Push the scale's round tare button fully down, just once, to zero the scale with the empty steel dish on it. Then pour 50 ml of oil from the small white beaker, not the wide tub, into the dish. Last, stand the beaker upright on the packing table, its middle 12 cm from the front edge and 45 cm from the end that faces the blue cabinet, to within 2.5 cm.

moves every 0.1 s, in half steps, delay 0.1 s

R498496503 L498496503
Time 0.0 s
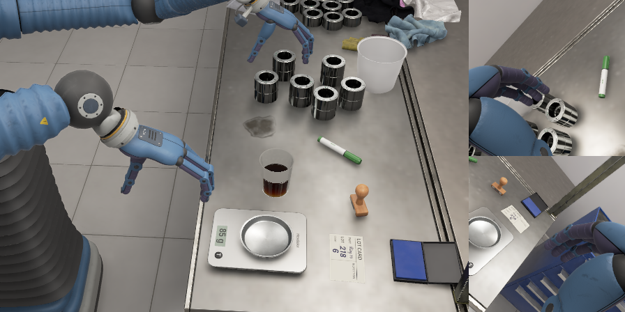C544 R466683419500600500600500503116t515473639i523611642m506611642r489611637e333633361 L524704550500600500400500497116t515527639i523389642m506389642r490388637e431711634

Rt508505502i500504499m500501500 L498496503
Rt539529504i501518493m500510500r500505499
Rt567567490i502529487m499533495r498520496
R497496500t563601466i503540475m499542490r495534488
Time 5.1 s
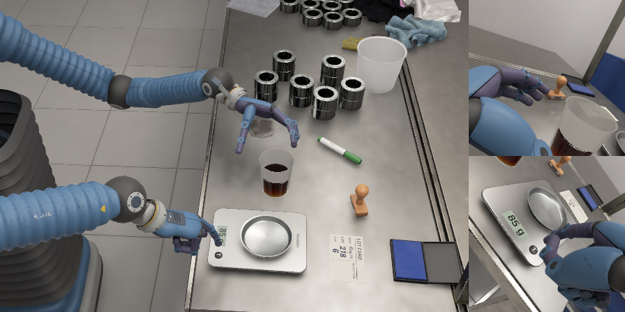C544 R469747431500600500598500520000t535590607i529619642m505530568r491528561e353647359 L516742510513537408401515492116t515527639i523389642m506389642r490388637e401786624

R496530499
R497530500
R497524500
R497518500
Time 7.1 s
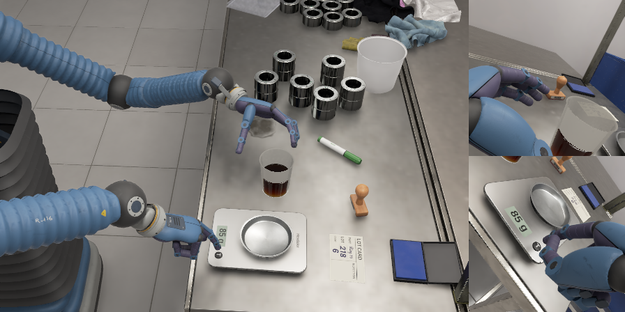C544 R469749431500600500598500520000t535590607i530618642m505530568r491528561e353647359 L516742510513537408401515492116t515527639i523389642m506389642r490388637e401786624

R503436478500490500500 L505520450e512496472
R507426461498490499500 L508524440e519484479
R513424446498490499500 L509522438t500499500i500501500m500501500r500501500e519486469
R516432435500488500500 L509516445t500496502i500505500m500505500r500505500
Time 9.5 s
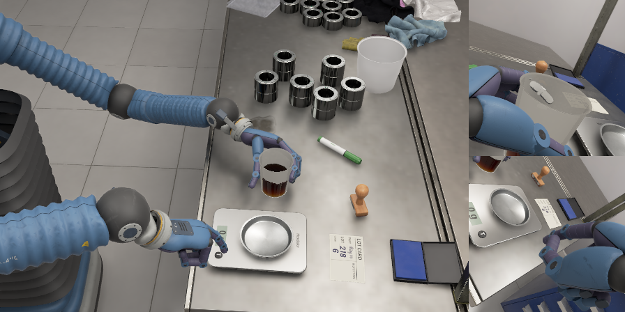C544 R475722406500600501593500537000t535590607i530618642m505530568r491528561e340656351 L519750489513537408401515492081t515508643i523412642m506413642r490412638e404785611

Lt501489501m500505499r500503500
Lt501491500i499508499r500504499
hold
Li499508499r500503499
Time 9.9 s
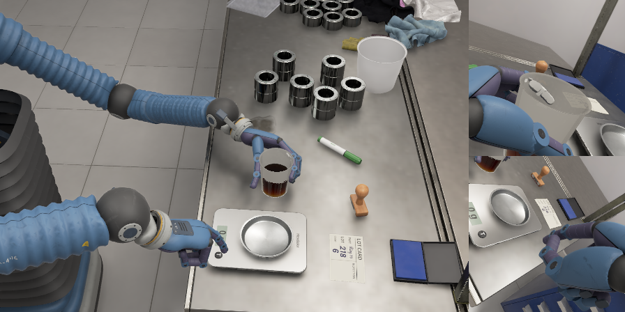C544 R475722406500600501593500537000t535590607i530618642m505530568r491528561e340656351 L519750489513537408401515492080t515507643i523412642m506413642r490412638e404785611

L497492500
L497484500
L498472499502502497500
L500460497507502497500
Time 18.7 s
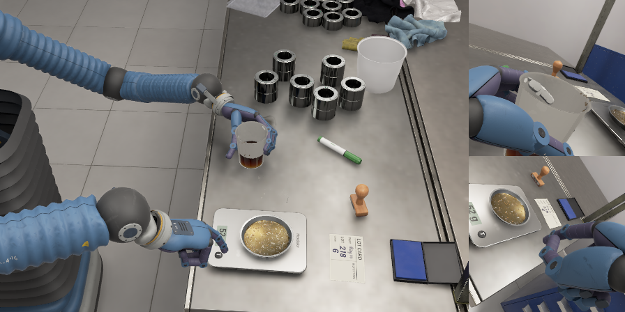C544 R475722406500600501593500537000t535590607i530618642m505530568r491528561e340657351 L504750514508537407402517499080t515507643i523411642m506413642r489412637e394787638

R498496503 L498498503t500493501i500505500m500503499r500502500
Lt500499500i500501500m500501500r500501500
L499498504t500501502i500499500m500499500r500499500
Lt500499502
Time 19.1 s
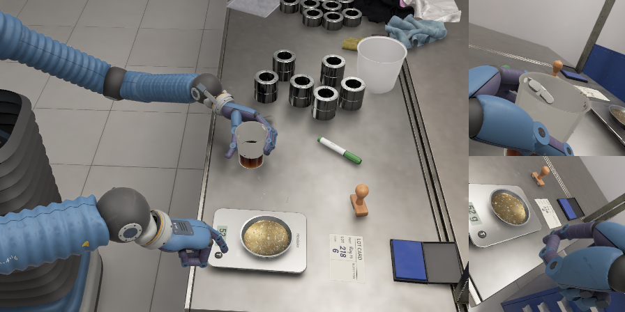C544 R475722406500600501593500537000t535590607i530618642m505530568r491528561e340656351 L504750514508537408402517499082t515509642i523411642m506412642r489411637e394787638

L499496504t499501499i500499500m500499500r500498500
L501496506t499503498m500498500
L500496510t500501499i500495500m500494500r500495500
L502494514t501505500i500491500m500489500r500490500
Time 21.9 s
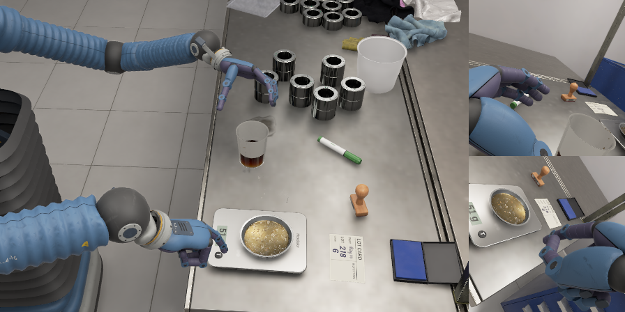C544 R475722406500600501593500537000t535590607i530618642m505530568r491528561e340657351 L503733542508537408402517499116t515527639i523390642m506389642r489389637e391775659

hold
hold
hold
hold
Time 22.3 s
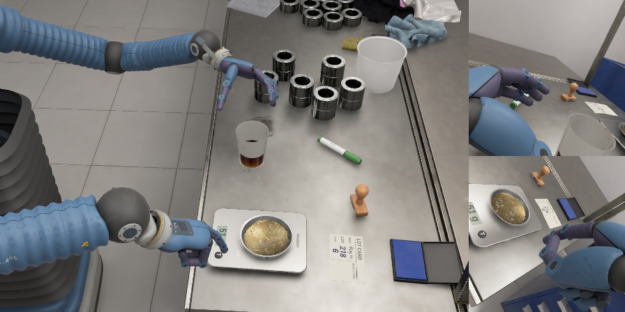C544 R475722406500600501593500537000t535590607i530618642m505530568r491528561e340656351 L503733542508537408402517499116t515527639i523390642m506389642r489389637e391775659

hold
hold
hold
hold
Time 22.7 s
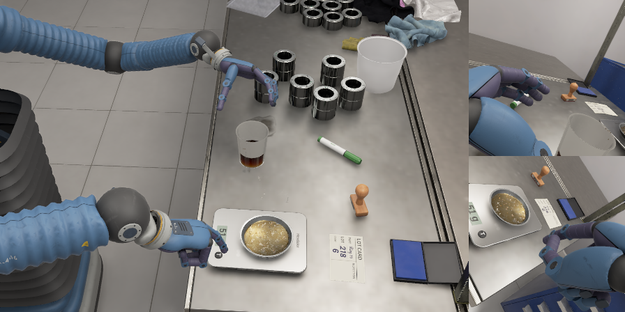C544 R475722406500600501593500537000t535590607i530618642m505530568r491528561e340656351 L503733542508537408402517499116t515527639i523390642m506389642r489389637e391775659

hold
hold
hold
hold
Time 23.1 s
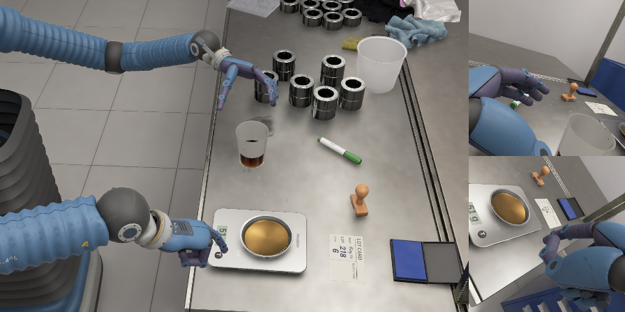C544 R475722406500600501593500537000t535590607i530618642m505530568r491528561e340656351 L503733542508537408402517499116t515527639i523390642m506389642r489389637e391775659

hold
hold
hold
hold
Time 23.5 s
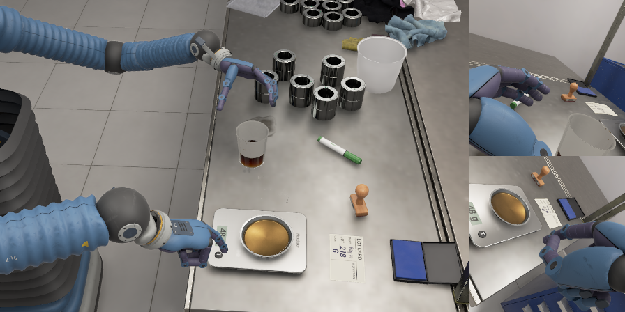C544 R475722406500600501593500537000t535590607i530618642m505530568r491528561e340656351 L503733542508537408402517499116t515527639i523390642m506389642r489389637e391775659

hold
hold
hold
hold
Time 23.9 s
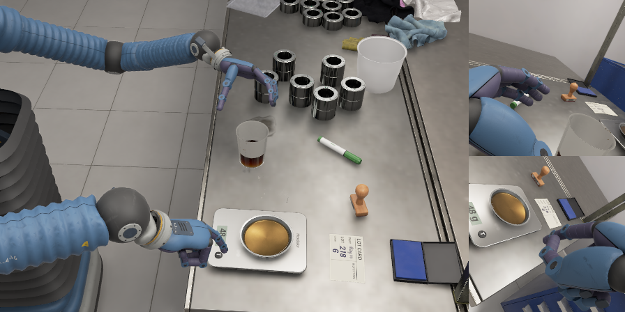C544 R475722406500600501593500537000t535590607i530618642m505530568r491528561e340656351 L503733542508537408402517499116t515527639i523390642m506389642r489389637e391775659

hold
hold
hold
hold
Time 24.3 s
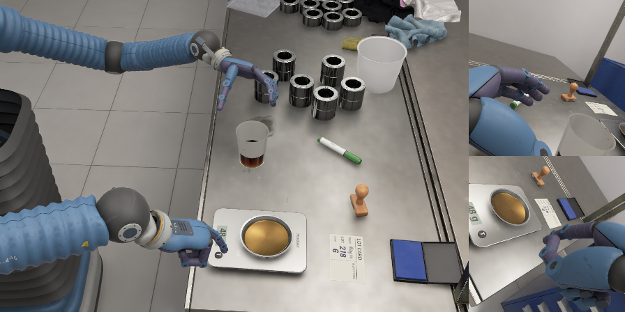C544 R475722406500600501593500537000t535590607i530618642m505530568r491528561e340657351 L503733542508537408402517499116t515527639i523390642m506389642r489389637e391775659

hold
hold
hold
hold
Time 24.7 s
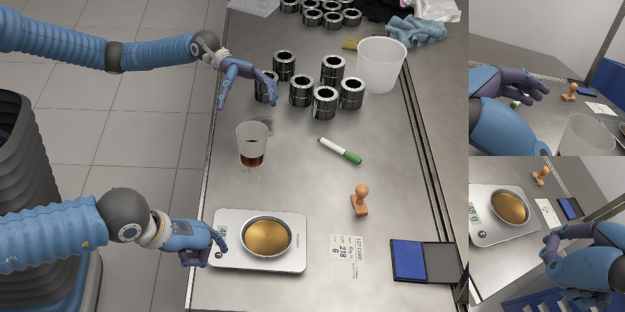C544 R475722406500600501593500537000t535590607i530618642m505530568r491528561e340657351 L503733542508537408402517499116t515527639i523390642m506389642r489389637e391775659

hold
hold
hold
hold
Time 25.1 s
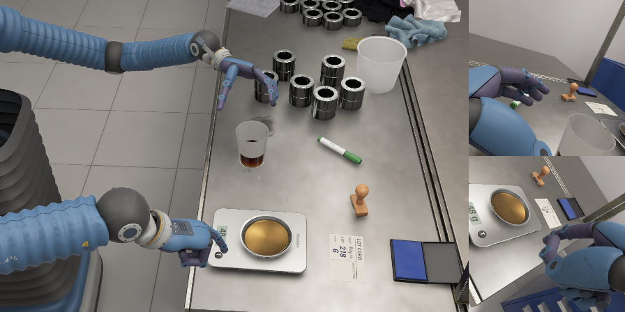C544 R475722406500600501593500537000t535590607i530618642m505530568r491528561e340657351 L503733542508537408402517499116t515527639i523390642m506389642r489389637e391775659

hold
hold
hold
hold
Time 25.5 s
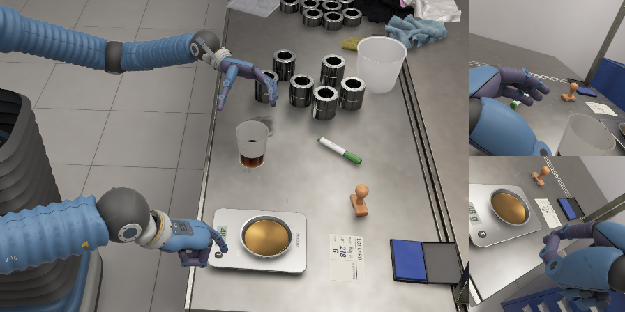C544 R475722406500600501593500537000t535590607i530618642m505530568r491528561e340657351 L503733542508537408402517499116t515527639i523390642m506389642r489389637e391775659

hold
hold
hold
hold
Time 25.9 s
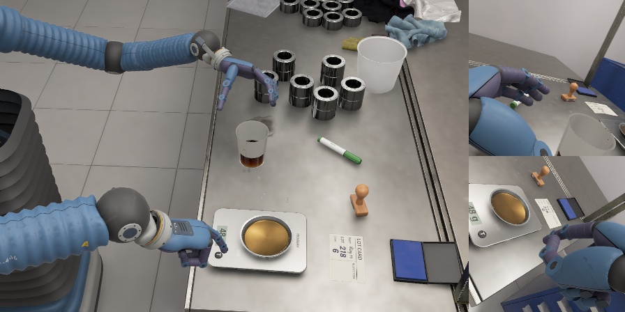C544 R475722406500600501593500537000t535590607i530618642m505530568r491528561e340657351 L503733542508537408402517499116t515527639i523390642m506389642r489389637e391775659

hold
hold
hold
hold
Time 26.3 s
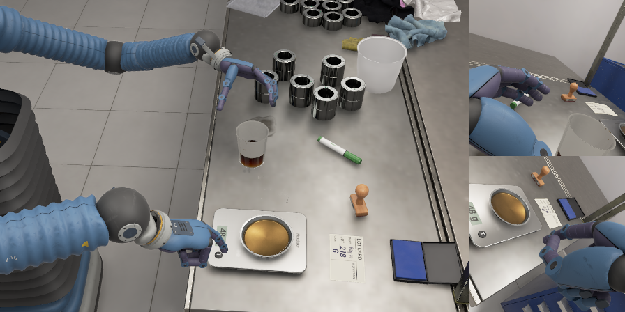C544 R475722406500600501593500537000t535590607i530618642m505530568r491528561e340656351 L503733542508537408402517499116t515527639i523390642m506389642r489389637e391775659

hold
hold
hold
hold
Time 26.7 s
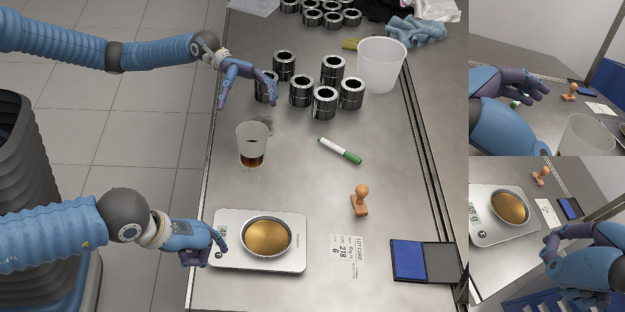C544 R475722406500600501593500537000t535590607i530618642m505530568r491528561e340657351 L503733542508537408402517499116t515527639i523390642m506389642r489389637e391775659

done
